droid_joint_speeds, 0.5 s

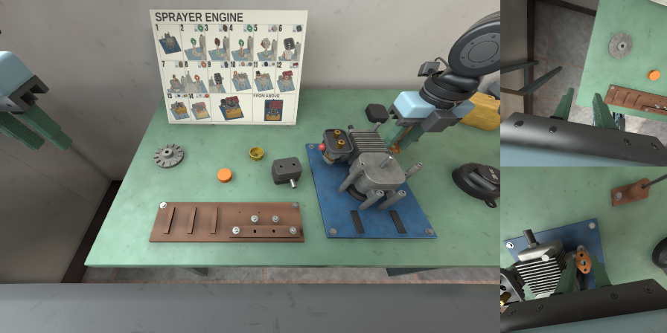R joints 122 61 -83 104 92 -97 43, 507 -341 79, 0 0 -100, 0 -100 0, 28. L joints 146 67 -90 120 -70 105 -125, 413 319 188, 0 0 -100, 0 -100 0, 36. Torso joints 330. Base. Head 0 54. Camera 211 0 400, 58 0 -81, 0 -100 0

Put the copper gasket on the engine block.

[-0.01, 0.00, 0.00, -0.01, -0.01, 0.01, 0.00, 0.80, 0.00, 0.00, 0.00, 0.00, 0.00, 0.00, 0.00, 0.68, 0.000, 0.000, 0.000, 0.000, 0.00, 0.00]
